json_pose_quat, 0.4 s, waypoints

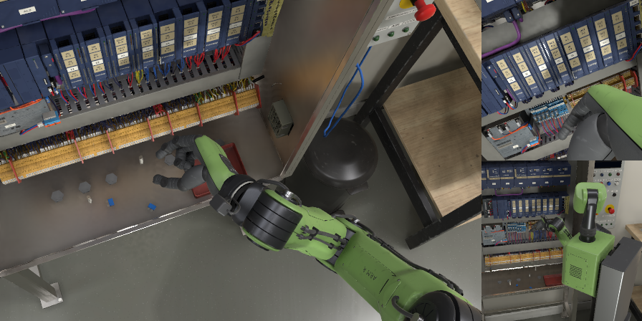R 528 -272 549, 76 29 -59, 35 -94 0, 15, tips 15 25 124, 15 68 125, 6 43 75, -10 40 66. Camera 373 7 1406, 5 -37 -93, -91 -39 11
{"arm": {"position": [0.528, -0.272, 0.549], "rotation": [0.082, -0.876, -0.159, -0.447], "gripper": 0.015, "thumb": [0.015, 0.025, 0.124], "index": [0.015, 0.068, 0.125], "middle": [0.006, 0.043, 0.075], "ring": [-0.010, 0.040, 0.066]}}

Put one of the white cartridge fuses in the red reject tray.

{"arm": {"position": [0.528, -0.271, 0.448]}}
